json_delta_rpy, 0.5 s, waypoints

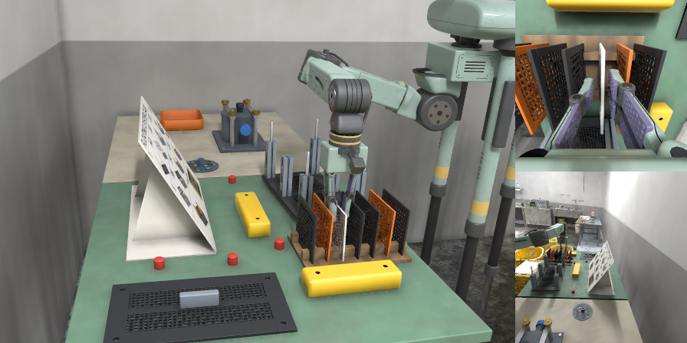R 562 417 108, 1 0 -100, 98 18 1, 20. Base. Camera 773 1360 549, -4 -93 -35, -100 3 2

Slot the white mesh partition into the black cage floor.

{"arm": {"position": {"x": -0.1, "y": 0.1, "z": 0.1}, "rotation": {"roll": -0.6, "pitch": 0.1, "yaw": 0.0}, "grip": 0.00}, "base": {"forward": -0.1, "left": 0.1, "turn_left": 0.0}}
